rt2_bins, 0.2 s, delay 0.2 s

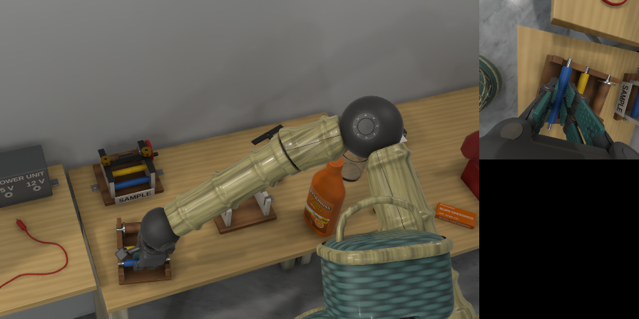R 472 402 58, 27 21 -94, 93 18 30, 14. Camera -385 256 1356, 68 -4 -73, 3 -100 8

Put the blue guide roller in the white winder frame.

0 146 104 143 128 128 134 255
